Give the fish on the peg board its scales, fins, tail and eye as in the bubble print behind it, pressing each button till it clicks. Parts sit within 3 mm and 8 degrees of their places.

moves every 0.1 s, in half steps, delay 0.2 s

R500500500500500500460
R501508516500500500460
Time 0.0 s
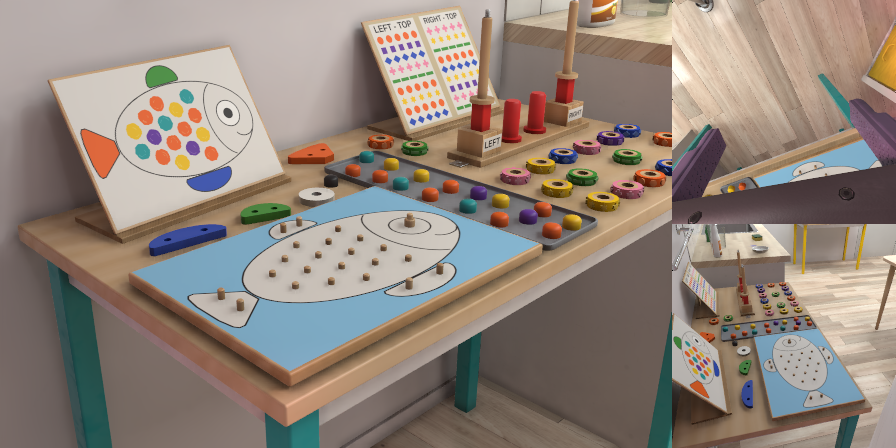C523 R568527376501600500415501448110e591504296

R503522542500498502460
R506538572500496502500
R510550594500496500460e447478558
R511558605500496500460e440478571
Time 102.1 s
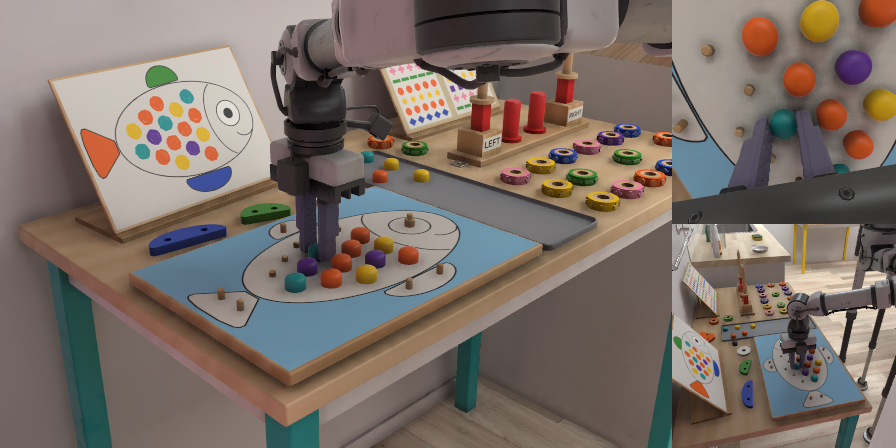C523 R493602463500600500569500428023e524518382

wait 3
R500500500500500500510
R500500500500500500508
hold
hold
R500496500
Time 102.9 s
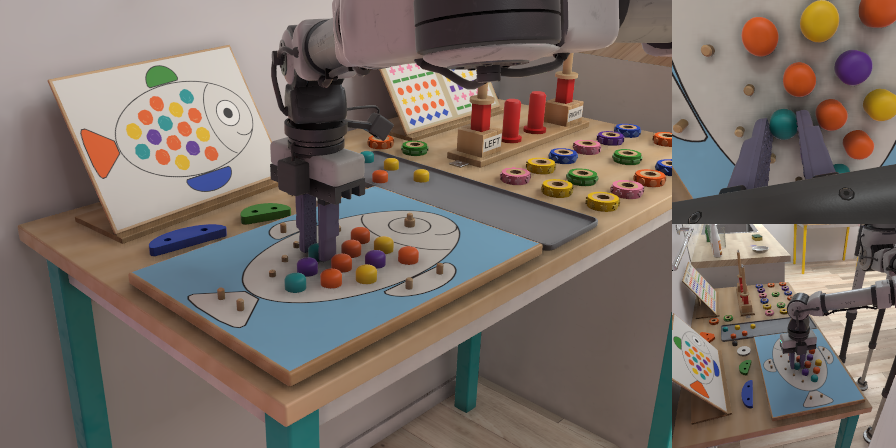C523 R493602463500600500569500428032e524518382

R500476500
R502456506
R512456525
R524468548
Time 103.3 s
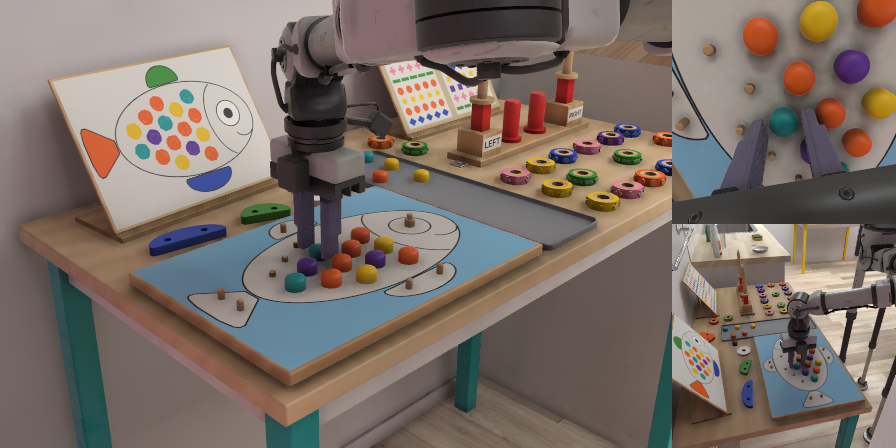C523 R493599463500600500569500428031e525515382

R536480571
R543488587
R550494598
R553498604
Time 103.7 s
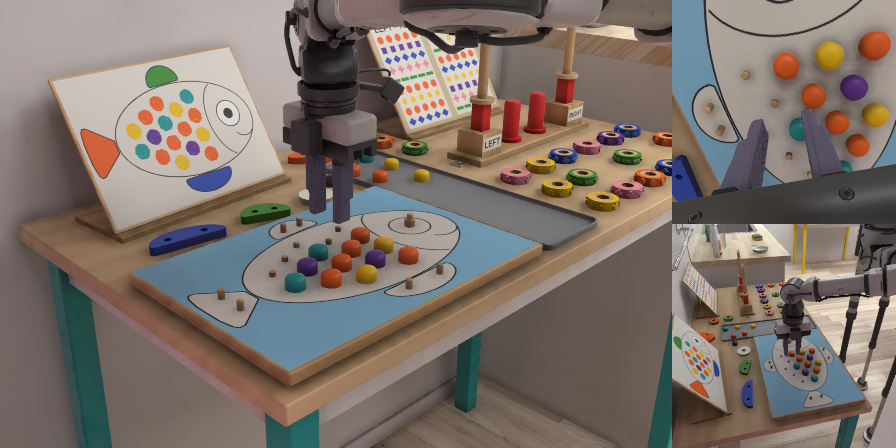C523 R499592475500600500569500428031e519513392

R553500606
R553500604
R555500604
R555500606
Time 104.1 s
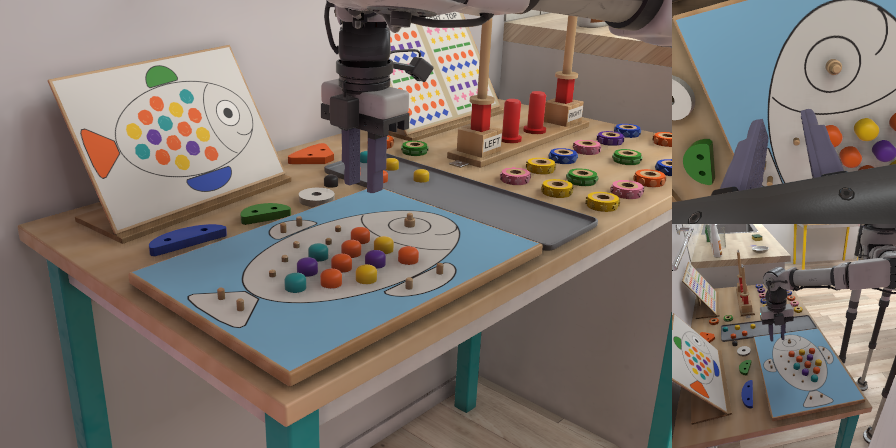C523 R510592497500600500569500428031e511513413

R553500606
R553502604
R548506594
R543510581
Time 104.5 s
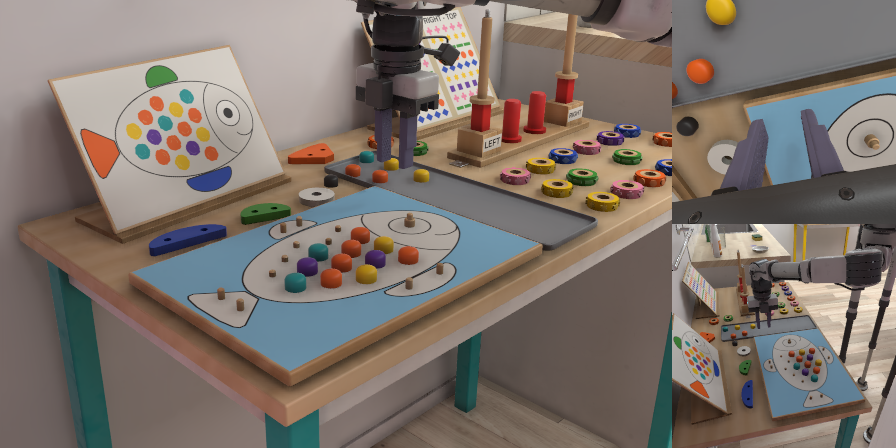C523 R521592520500600500569500428031e508515437

R531516564
R522520544
R512514523
hold
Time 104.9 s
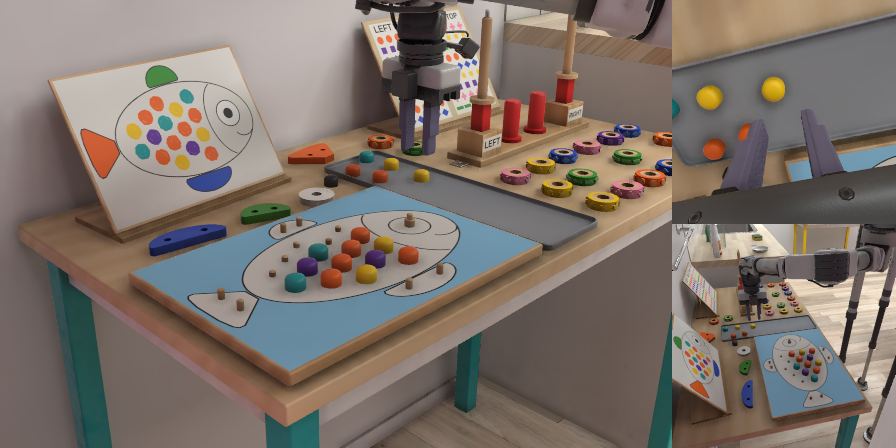C523 R530594537500600499569499428031e509518452

hold
hold
hold
R498520500
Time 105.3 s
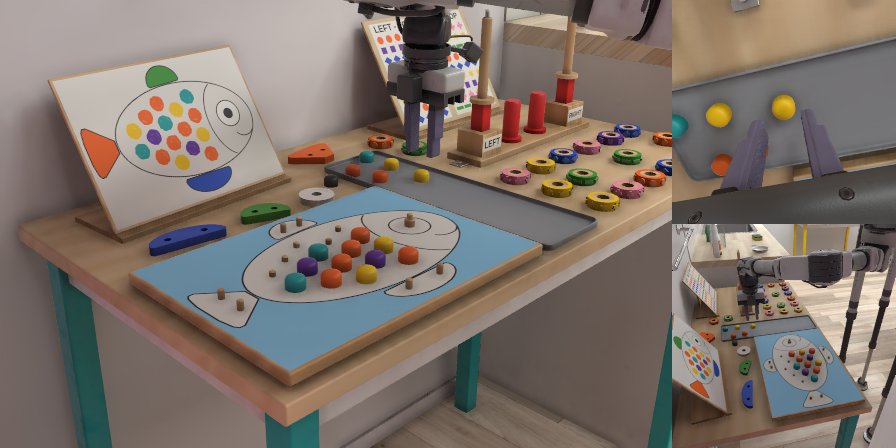C523 R531596538500600500569500428031e509518453

R498540498
R500542500
R500532500
R502522500
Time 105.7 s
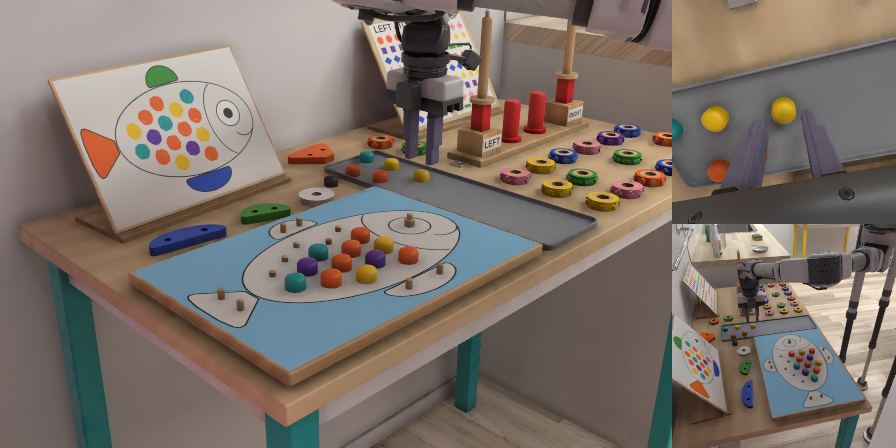C523 R530601538500600500569500428031e509521454

R500512500
R500506500
hold
hold
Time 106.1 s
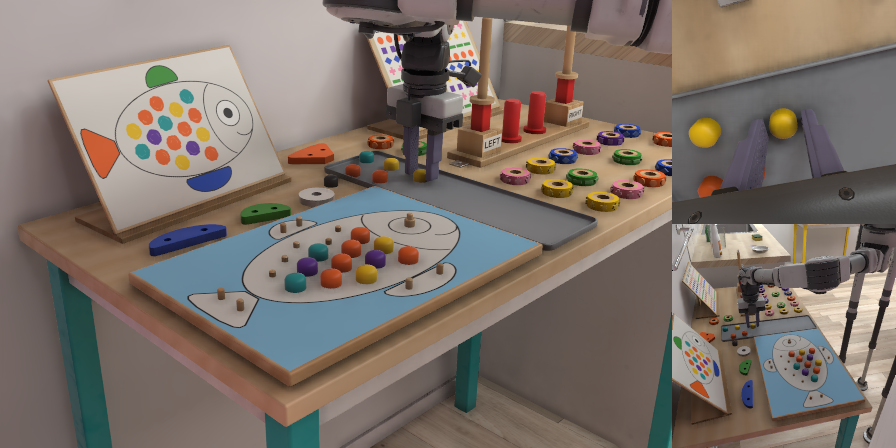C523 R530605538500600500569500428031e509523454

hold
R500500500500500500469
hold
hold
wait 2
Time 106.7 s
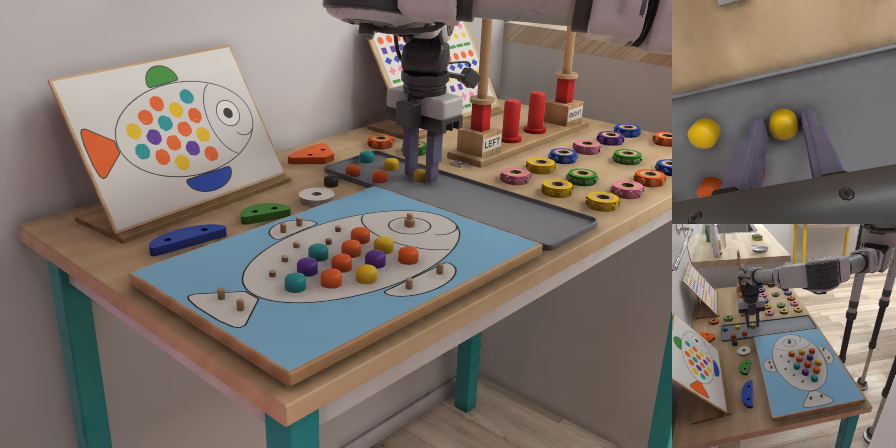C523 R530605538500600500569500428023e509523454

hold
R500488500
R500468500
R493454487
R479448466
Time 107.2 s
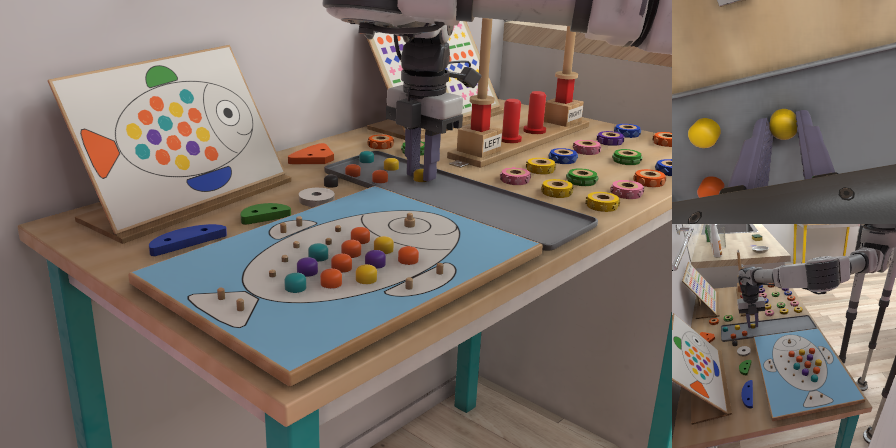C523 R530604538500600500569500428023e509521454

R465456443
R454466423
R446478408
R442488398
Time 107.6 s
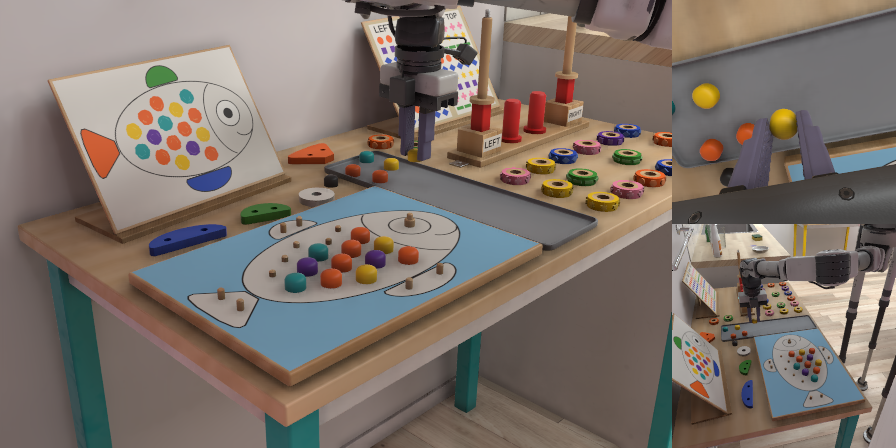C523 R525594529500600500569500428023e508515440

R439496395
R439500395
R439500395e524500394
R437500395e528502401
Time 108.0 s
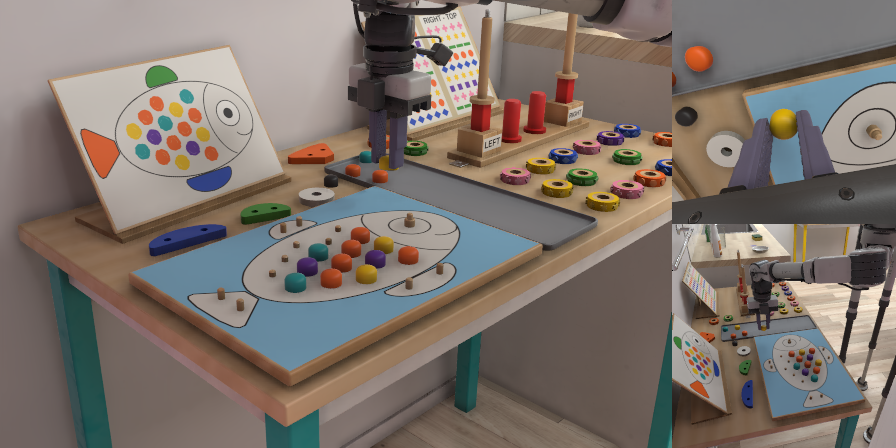C523 R513591507500600501569500428023e510513416

R437500395e534500403
R439500395
R439502395
R437500395
